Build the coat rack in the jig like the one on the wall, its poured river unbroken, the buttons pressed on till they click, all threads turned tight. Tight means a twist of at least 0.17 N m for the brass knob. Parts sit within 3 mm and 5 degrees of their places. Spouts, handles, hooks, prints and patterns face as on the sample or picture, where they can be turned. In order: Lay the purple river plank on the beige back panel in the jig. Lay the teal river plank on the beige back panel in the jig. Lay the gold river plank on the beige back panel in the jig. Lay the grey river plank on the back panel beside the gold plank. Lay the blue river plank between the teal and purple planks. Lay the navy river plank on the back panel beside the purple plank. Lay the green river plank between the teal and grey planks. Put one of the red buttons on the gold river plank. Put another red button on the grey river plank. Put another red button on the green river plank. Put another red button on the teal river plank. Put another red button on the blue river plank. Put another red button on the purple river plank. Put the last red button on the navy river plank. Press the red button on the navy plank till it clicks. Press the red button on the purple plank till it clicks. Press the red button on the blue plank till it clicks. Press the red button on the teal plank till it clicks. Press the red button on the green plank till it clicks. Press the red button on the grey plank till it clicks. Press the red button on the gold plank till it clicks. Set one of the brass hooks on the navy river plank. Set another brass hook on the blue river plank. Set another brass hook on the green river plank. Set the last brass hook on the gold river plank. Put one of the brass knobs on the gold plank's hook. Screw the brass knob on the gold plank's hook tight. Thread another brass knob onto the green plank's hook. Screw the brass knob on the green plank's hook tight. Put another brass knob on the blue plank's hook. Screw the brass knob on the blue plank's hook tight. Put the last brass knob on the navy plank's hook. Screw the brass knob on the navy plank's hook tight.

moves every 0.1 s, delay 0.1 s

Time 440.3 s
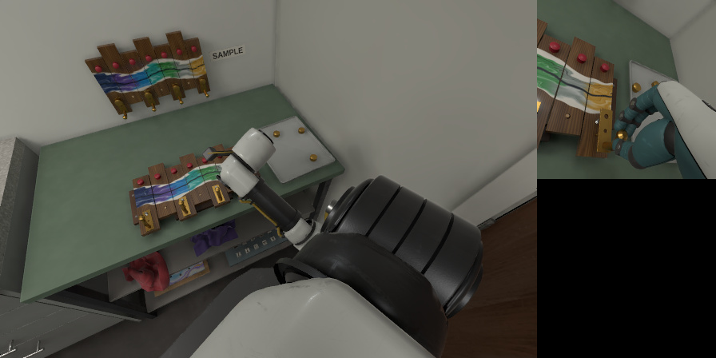C554 R486639362500600500491500600007t515533625i524556625m507556625r490543556l478542551e539629287 E452554

hold
R500498499
R499500499
R499504499
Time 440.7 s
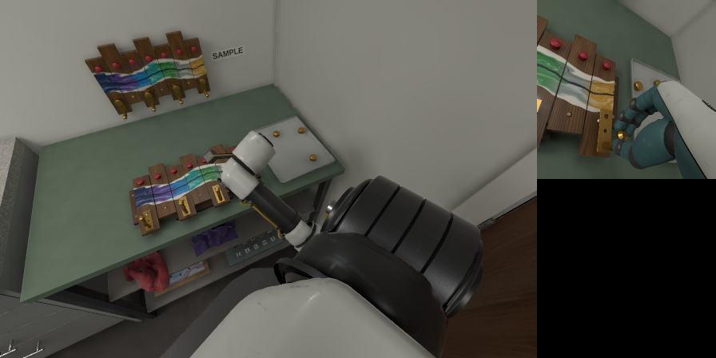C554 R486641362500600500491500600007t515533625i524556625m507556625r490543556l478542551e539629287 E452554

R499505498
hold
hold
hold
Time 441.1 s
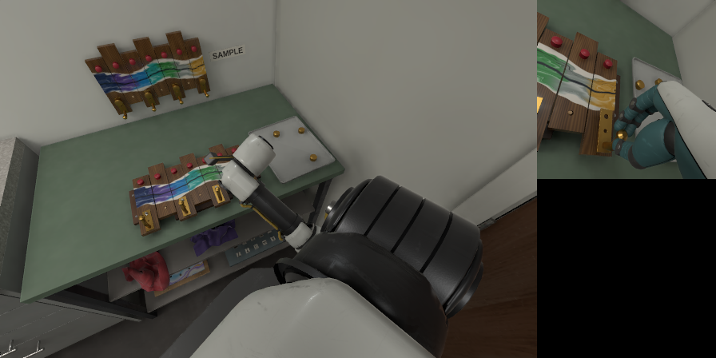C554 R486643361500600500491500600007t515533625i524556625m507556625r490543556l478542551e539629285 E452554

R499500499501501500500
R499503498502502500500
R499504498
R498503499
